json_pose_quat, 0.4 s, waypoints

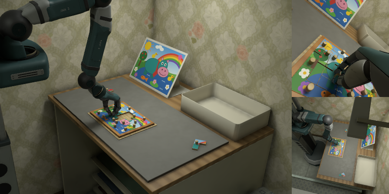R 436 28 41, 3 5 -100, 100 -4 3, 2, tips 16 39 125, 21 60 126, 4 51 125. Camera -152 -1271 850, 46 77 -45, 86 -50 2
{"arm": {"position": [0.436, 0.028, 0.041], "rotation": [0.006, -0.720, -0.693, -0.030], "gripper": 0.002, "thumb": [0.016, 0.039, 0.125], "index": [0.021, 0.060, 0.126], "middle": [0.004, 0.051, 0.125]}}

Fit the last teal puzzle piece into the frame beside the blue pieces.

{"arm": {"position": [0.435, 0.028, 0.042], "rotation": [0.003, -0.720, -0.693, -0.036], "gripper": 0.011, "thumb": [0.016, 0.033, 0.125], "index": [0.021, 0.065, 0.126], "middle": [0.004, 0.057, 0.125]}}
